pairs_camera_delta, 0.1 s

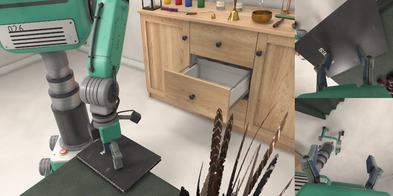R -603 -118 795, 8 84 54, -100 8 2, 116. L -99 167 766, 8 85 52, 47 43 -77, 70. Base. Camera 1314, -8 -84 -53

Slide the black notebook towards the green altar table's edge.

R: position x=+1 y=+0 z=-1 rotation rx=+0.0 ry=-0.1 rz=+0.1 | L: position x=+5 y=-21 z=-4 rotation rx=-4.4 ry=+2.4 rz=+2.4 grip=+4 | base forward=+0 left=+0 turn_left=+0.1
